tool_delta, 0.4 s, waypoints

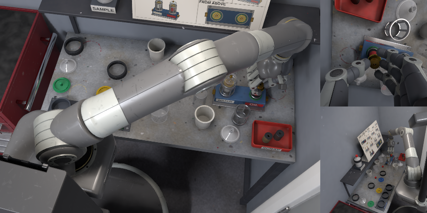R 351 1071 620, -6 100 0, -100 -6 -5, 20, tips 0 -20 175, 30 15 176, 0 24 179, -30 13 176. Base. Camera 1199, -1 90 45, 100 1 0

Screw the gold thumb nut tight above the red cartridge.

R501501500500498531485t500509497i500499499m500490497r500498500 B500500500
